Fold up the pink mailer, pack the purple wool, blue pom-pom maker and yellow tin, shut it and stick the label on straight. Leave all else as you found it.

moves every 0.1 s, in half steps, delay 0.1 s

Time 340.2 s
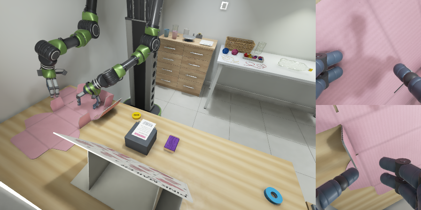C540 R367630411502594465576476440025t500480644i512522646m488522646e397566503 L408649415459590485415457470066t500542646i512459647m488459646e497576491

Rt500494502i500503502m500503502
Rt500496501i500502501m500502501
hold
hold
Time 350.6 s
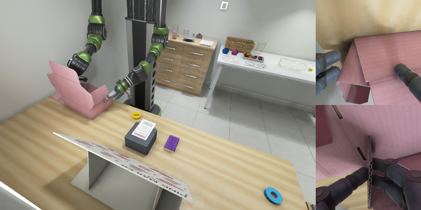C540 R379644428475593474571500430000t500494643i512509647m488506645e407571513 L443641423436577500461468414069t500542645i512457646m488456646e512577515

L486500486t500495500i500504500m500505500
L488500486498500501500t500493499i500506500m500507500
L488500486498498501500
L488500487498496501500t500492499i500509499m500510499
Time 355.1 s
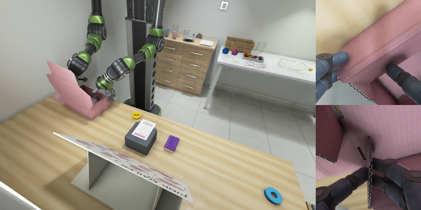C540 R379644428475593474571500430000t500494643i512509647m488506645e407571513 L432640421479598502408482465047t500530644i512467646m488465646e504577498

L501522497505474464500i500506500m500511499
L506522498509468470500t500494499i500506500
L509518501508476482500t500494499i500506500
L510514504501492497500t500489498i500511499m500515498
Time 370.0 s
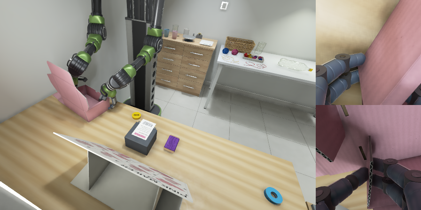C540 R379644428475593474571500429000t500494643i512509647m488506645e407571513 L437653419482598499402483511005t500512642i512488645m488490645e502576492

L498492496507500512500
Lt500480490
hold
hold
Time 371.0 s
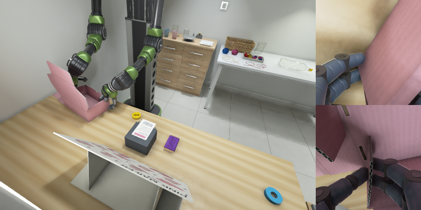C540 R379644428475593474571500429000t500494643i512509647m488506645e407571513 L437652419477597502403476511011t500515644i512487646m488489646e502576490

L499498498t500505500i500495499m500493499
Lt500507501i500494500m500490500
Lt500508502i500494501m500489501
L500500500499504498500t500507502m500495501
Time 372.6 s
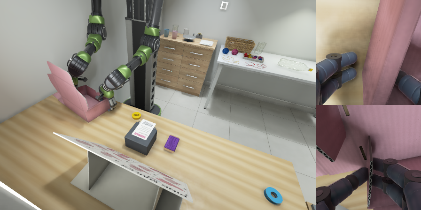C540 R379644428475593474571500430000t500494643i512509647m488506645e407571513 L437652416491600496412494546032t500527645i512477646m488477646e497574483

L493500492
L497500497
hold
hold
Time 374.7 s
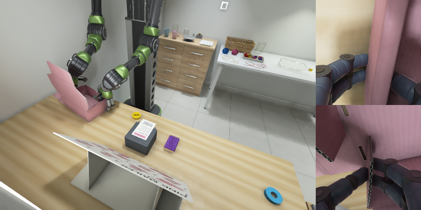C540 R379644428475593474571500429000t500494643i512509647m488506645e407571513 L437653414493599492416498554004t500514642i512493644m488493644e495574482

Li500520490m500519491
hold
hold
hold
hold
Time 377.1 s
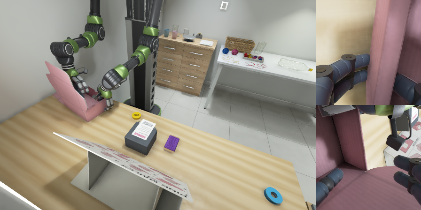C540 R414622405558560445547420463065t500458645i512541647m488541646e402571515 L436653414493599492416498554003t500515643i512495644m488494644e495574482

R568506429
R558510452490504487500
hold
R516504491
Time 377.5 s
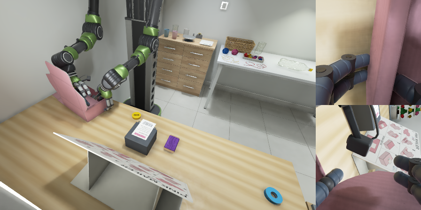C540 R424621393568535436525406476066t500458645i512541647m488541646e402569509 L436653414493599492416498554003t500515643i512495644m488494644e495574482

hold
hold
hold
hold
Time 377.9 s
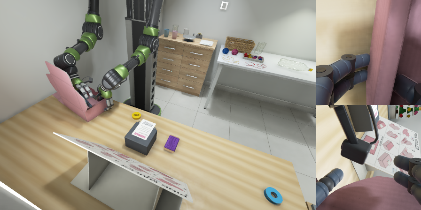C540 R426621392568534435525406476066t500458645i512541647m488541646e402568508 L436653414493599492416498554003t500515643i512495644m488494644e496574482

hold
R500496506 L503496503
hold
Lt500480491m500518490
hold
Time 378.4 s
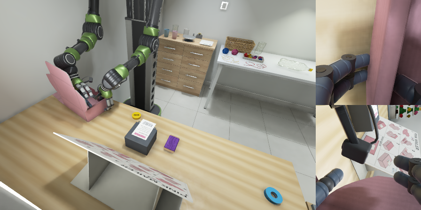C540 R426621392568534435525406476066t500458645i512541647m488541646e402569509 L436652415493599492416498554003t500515643i512495644m488494644e496574482

hold
R505508496500502500500
R509518490
R509526490500504500500
R506528493500502500500
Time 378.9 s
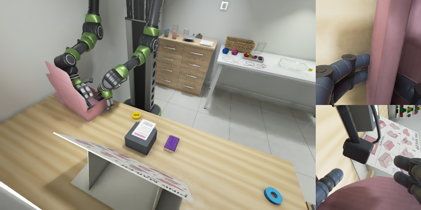C540 R426622392568534435525406476066t500458645i512541647m488541646e402568508 L436652415493599492416498554003t500515643i512495644m488494644e496574482

R502530499
R499532503
R497538503t500494500
R497542503t500489501
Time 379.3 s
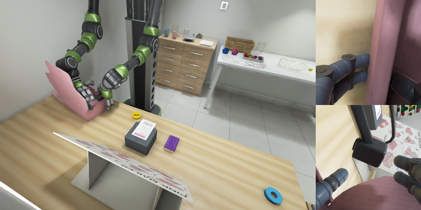C540 R427626391567534434525406476057t500467645i512541647m488541646e403567506 L436652415492599492416498554003t500515643i512495645m488494644e496574482

R497540503t500482501
Rt500476502
Rt500469502
Rt500464502
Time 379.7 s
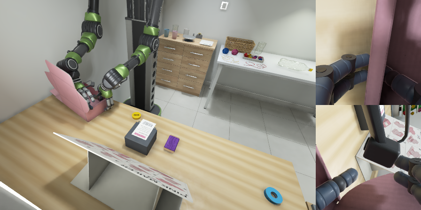C540 R427628391566535434525406475045t500478642i512541647m488541646e402566504 L436652415492599492416498554003t500515643i512495645m488494644e495573481

Rt500460501
Rt500456500
Rt500453499
Rt500450497
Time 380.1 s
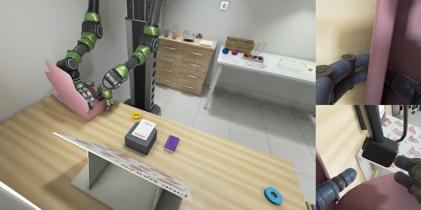C540 R426627390566536434525407474048t500476643i512541647m488541646e402566504 L436652415492599492416498554003t500515643i512495645m488494644e495573481

hold
Rt500453496
hold
L501500502
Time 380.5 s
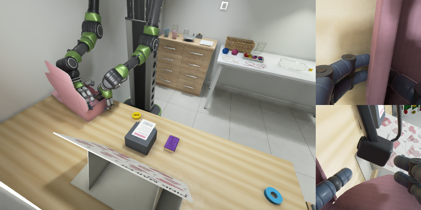C540 R426626390566537434526407474054t500470645i512541647m488541646e403566504 L436652415492599491416498554003t500515643i512495645m488494644e495573481

hold
hold
hold
hold
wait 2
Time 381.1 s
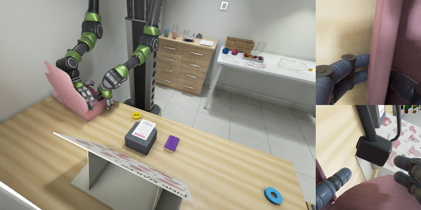C540 R426626390565537434526407473054t500469645i512541647m488541646e403566504 L436652415492599491416498554003t500515643i512495645m488495644e495573481

Li500520489
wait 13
R500540506
hold
hold
hold
hold
hold
hold
hold
R500542506 Lt500482492i500517490m500515492
R500544506 Lt500487495i500514492m500511494
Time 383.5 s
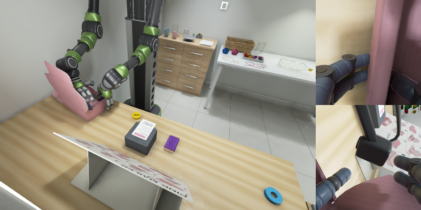C540 R426626390565537434526407473055t500469645i512541647m488541646e403566504 L436652414492599491416498554003t500515643i512495645m488495644e495573481

Lt500491497i500511494m500509496
Lt500493498i500509495m500507497
Lt500494498m500506497
Lt500495498i500508496m500505497
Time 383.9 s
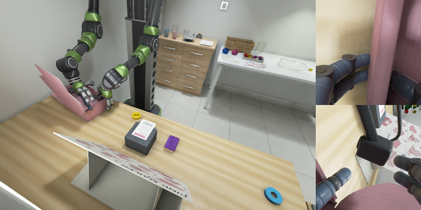C540 R426626390565537434526407473055t500469645i512541647m488541646e403566504 L436652415492599491416498554005t500517644i512495645m488494644e495573481

Lt500494498i500509496m500506498
hold
Lt500494499i500508497m500505499
hold
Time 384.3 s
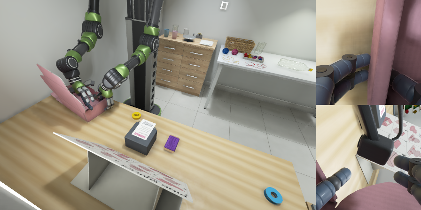C540 R426626391565537434526407473055t500469645i512541647m488541646e403566504 L436652415492599491416498554005t500517644i512495645m488495645e495574482

hold
Lt500493498m500506498
hold
Li500509497
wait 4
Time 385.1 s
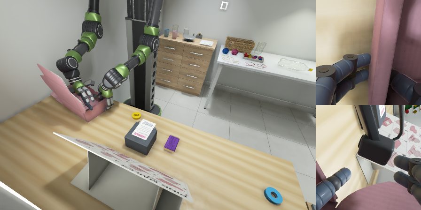C540 R426627391565537434526407473055t500469645i512541647m488541646e403566504 L436652415492599491416498554005t500518645i512496646m488495646e495574482

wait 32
Lt500492497i500508496m500504498
hold
hold
hold
hold
hold
hold
hold
hold
hold
hold
hold
hold
hold
hold
hold
hold
hold
hold
hold
hold
hold
hold
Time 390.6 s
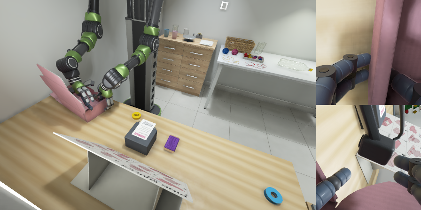C540 R426627390565537434526407473055t500469645i512541647m488541646e403566504 L436652415492599491416498554005t500517645i512496646m488495646e495574482

hold
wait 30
R500532504
R500522506
R500512506
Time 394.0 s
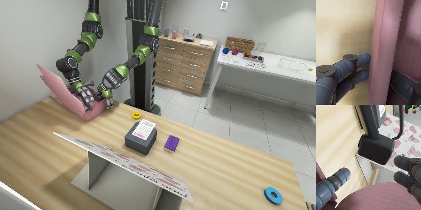C540 R426626390565537434526407473057t500467646i512541647m488541646e403566504 L436652415492599491416498554005t500518645i512496646m488495646e495574482

R502506506 Lt500491497m500503499
R500510506
Rt500469494 Lt500493497i500506497m500502499
Rt500473494 Lt500498499i500502499m500501499
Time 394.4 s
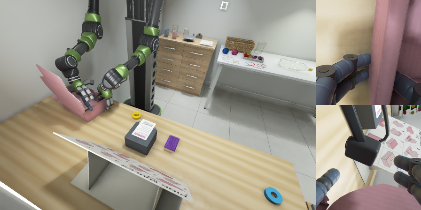C540 R427624390566536434525407474072t500452646i512541647m488541646e403567505 L436652415492599492416498554005t500518645i512496646m488495645e496574482

Rt500476494 Lt500501500i500499500m500499500
Rt500478495 Lt500502500i500498500m500498500
Rt500480495 Lt500503500i500496500m500496500
Rt500481496 Lt500504500i500495500m500495500
Rt500482496 Lt500505500i500488501m500490501
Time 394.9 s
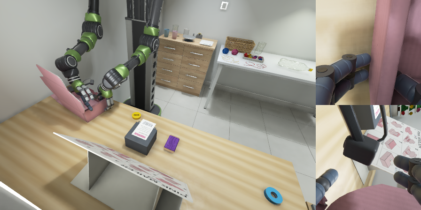C540 R427624390566535434525406475072t500451646i512541647m488541646e403567505 L436652415492599492416498554010t500521646i512494646m488493645e496574482

R496522510t500483497 Lm500490501
Rt500483497 Lt500503500
Rt500484497 Li500496500
Rt500484498
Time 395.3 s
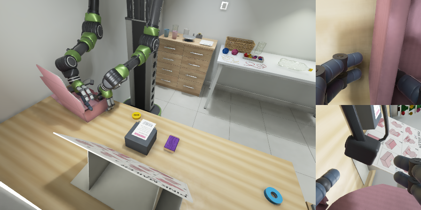C540 R427624390566535434525406475070t500453645i512541647m488541646e403567505 L436652415492599492416498554026t500526646i512483647m488483646e496574482

Rt500484498 Lt500499500
Rt500485498 Lt500498499
Rt500485499
hold
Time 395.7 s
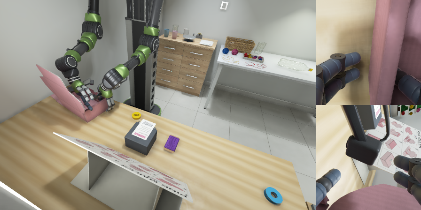C540 R427624390567535434525406475069t500455645i512541647m488541646e403567505 L436652415492599492416498554028t500526645i512482647m488482646e496574482

Rt500486499 Lt500498500
hold
Rt500486499 Lt500498500
Lt500498500
Rt500486499 L500502500
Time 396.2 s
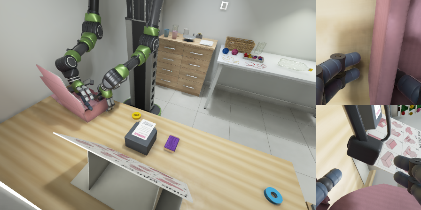C540 R427624390567535434525406475067t500456645i512541647m488541646e403567506 L436652415492599492416498554027t500525645i512482647m488482646e496574482

Rt500486499 Lt500498500
Rt500486499
hold
Rt500487499
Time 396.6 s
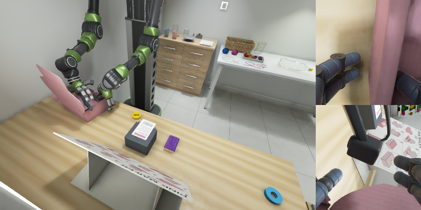C540 R426624390567535434525406475067t500457645i512541647m488541646e403567506 L436652415492599492416498554025t500524645i512482647m488482646e496574482

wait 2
Li500505500m500504500
Lt500499500
Lt500499500i500505500m500504500
Lt500501500i500505500m500504500
Lt500501500i500505500m500504500
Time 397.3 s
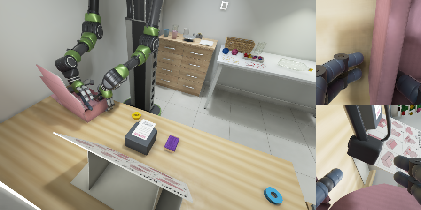C540 R426624390567535434525406475066t500457645i512541647m488541646e403567506 L436652415492599492416498554021t500524646i512486647m488485646e496574482

Lt500500499i500505500m500504500
Rt500487500 Lt500499500i500505500m500504500
Lt500499500i500505500m500504500
Lt500501500i500505500m500505500
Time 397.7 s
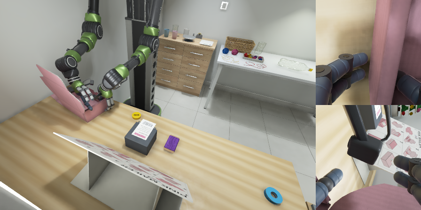C540 R426624390567535434525406475066t500458645i512541647m488541646e403567506 L436652415492599492416498554017t500525645i512491647m488490646e496574482

Rt500487499 Lm500505500
Lt500498499i500501499m500500499
Lt500494499i500503498m500501499
Lt500493499m500501499
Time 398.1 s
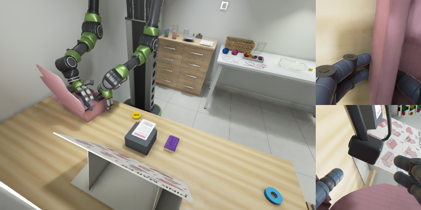C540 R426625390567535434525406475065t500458646i512541647m488541646e403567506 L436652415492599492416498554014t500526645i512495647m488494646e496574482

Rt500486499 Li500503498
Li500504498m500502499
Li500505498
hold
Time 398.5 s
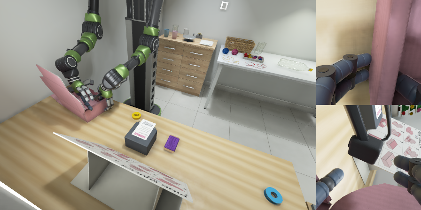C540 R426625390567535434525406475065t500459646i512541647m488541646e402567506 L436652415492599492416498554008t500520645i512496646m488495645e496574482

Lm500502500
Rt500485498
hold
L498498501t500498499m500502499
Li500505499
Rt500485499
Lm500502499
Lt500498500
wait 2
R499522507
R499530507 Lm500503499
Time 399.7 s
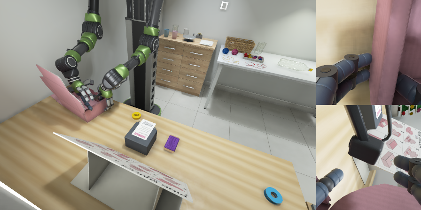C540 R426625390567535434525406475065t500458645i512541647m488541646e403567506 L436652415492599492416498554007t500520645i512497647m488496645e496574482

R499536507
R499542507t500483500 L498500501
R500544506t500480500
R502546506t500477500
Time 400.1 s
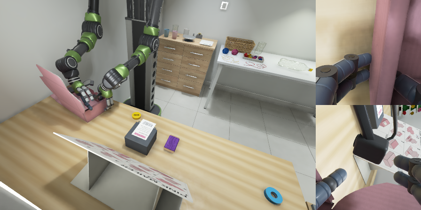C540 R426626390566536434525407475059t500464645i512541647m488541646e402567505 L436652415492599492416498554007t500520645i512496647m488496646e495573482

Rt500473499 Li500506497
Rt500468499
Rt500464498
Rt500461498
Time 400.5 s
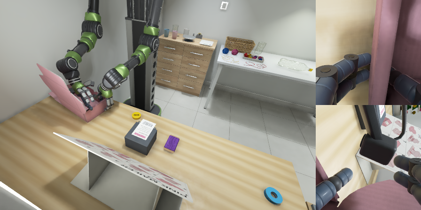C540 R426627390566536434526407474053t500471645i512541647m488541646e402566504 L436652415492599492416498554007t500520645i512496647m488496646e495573482

Rt500459497
Rt500457496
Rt500455496
R500538506
Lm500503498
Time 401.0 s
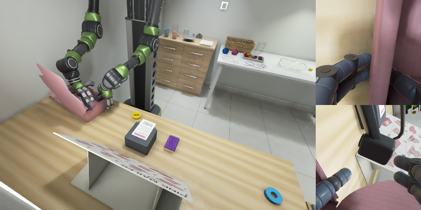C540 R426627390565537434526407474055t500469645i512541647m488541646e402566504 L436652415492599492416498554007t500520645i512496647m488496646e495574482

Rt500458495
hold
hold
hold
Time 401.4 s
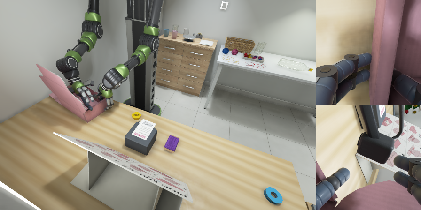C540 R426626390565537434526407474057t500467646i512541647m488541646e402566504 L436652415492599492416498554006t500520645i512496647m488496645e495574482

hold
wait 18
Lt500499500
hold
hold
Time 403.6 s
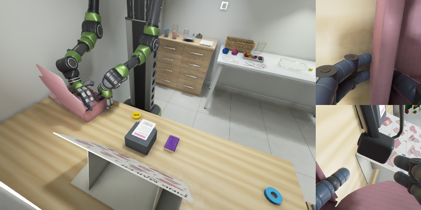C540 R426626390565537434527407474057t500467646i512541647m488541646e402566504 L436652415492599492416498554007t500520645i512496647m488496645e495574482

hold
Lt500498499
hold
R502544506
R502546506
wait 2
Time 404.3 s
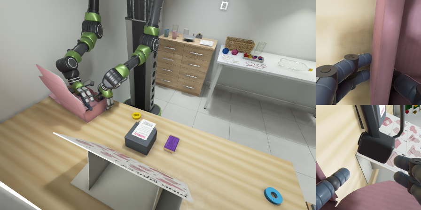C540 R426627390565537434527407474057t500467646i512541647m488541646e402566504 L436652415492599492416498554007t500520645i512497647m488496645e495574482

hold
hold
hold
hold
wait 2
